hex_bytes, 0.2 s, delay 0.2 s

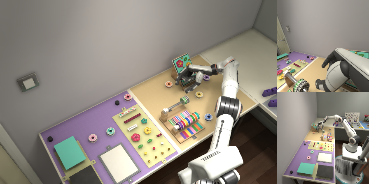R 259 1230 1071, -58 70 -43, -72 -18 67, 33, tips 21 29 176, 21 104 178, 9 61 105, -14 57 94, -30 55 85. Base. Camera 2147, 0 77 64, 100 0 0

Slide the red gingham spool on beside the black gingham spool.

89898D92A859667709C25800800800800800800800800800800800800800800800800800800
